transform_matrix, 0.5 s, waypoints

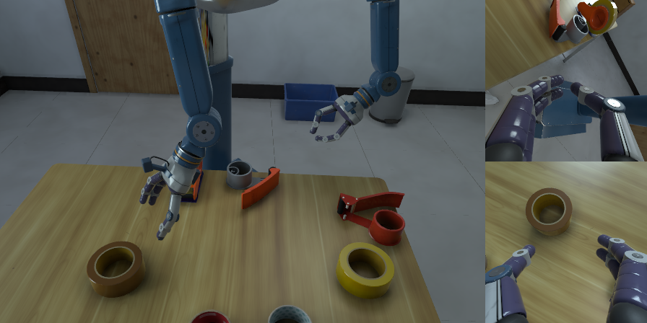R 429 -557 105, -15 -52 -84, -96 27 1, 96, tips 0 -57 146, 12 56 147, -12 56 147. L 447 -16 98, -37 -68 -64, -85 -3 52, 10, tips 0 15 144, 12 -12 146, -12 -12 146. Camera 969 -777 671, -60 53 -60, 66 75 1
right matrix: -0.221 -0.963 -0.152 0.429 -0.808 0.268 -0.525 -0.557 0.546 0.007 -0.838 0.105; gripper: 0.096; thumb: 0.000 -0.057 0.146; index: 0.012 0.056 0.147; middle: -0.012 0.056 0.147
left matrix: 0.371 -0.852 -0.370 0.447 -0.737 -0.027 -0.676 -0.016 0.565 0.523 -0.638 0.098; gripper: 0.010; thumb: 0.000 0.015 0.144; index: 0.012 -0.012 0.146; middle: -0.012 -0.012 0.146

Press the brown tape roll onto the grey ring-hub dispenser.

right matrix: -0.266 -0.955 -0.134 0.436 -0.862 0.298 -0.410 -0.634 0.431 0.006 -0.902 0.101; gripper: 0.126; thumb: 0.000 -0.076 0.145; index: 0.012 0.074 0.146; middle: -0.012 0.074 0.146
left matrix: 0.373 -0.851 -0.371 0.447 -0.736 -0.028 -0.676 -0.015 0.565 0.525 -0.637 0.097; gripper: 0.014; thumb: 0.000 0.017 0.145; index: 0.012 -0.015 0.146; middle: -0.012 -0.015 0.146
